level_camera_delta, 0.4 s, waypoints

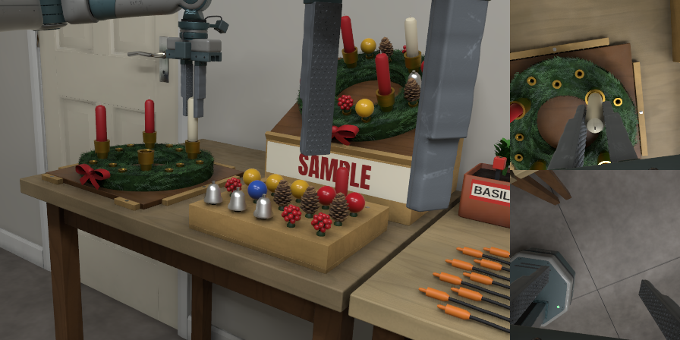R 80 89 362, 0 100 0, 38 0 -92, 128. L -137 200 1225, 0 100 -1, 81 0 -59, 22. Base. Camera 358, 1 26 96, 100 -4 0

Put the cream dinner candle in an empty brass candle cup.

R500500500 L500524500500500500478 B500500500
